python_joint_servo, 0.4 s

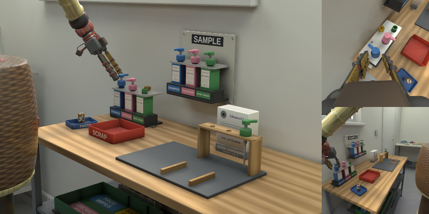R joints -51 59 23 46 -42 59 112, 647 502 183, 44 -36 -82, -60 -80 3, 45. Torso joints 422. Base. Camera -69 -1326 517, 44 87 -23, 89 -45 1
arm.servo_j([-0.884, 1.026, 0.399, 0.810, -0.729, 1.032, 1.950])
arm.gripper.move(0.045)
torso.move(0.422)
base.move(0.000, 0.000, 0.000)

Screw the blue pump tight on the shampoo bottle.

arm.servo_j([-0.863, 1.010, 0.339, 0.864, -0.629, 1.015, 1.331])
